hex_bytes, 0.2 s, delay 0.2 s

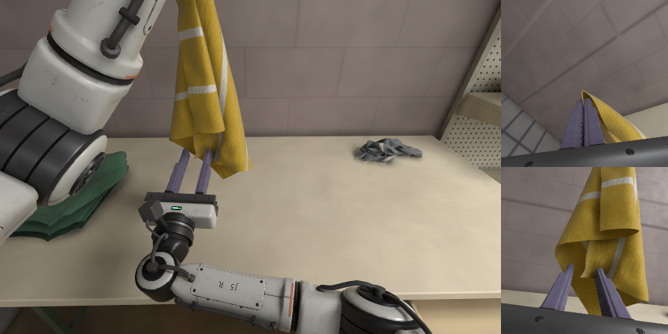R -120 285 466, 6 -25 97, 100 0 -7, 40. L -97 -76 464, -39 16 91, 84 47 27, 2. Base. Head 0 34. Camera 1345, 0 56 83, 100 0 0

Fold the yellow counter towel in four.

800800800800800800B04800800800800800800F7F800800800800800
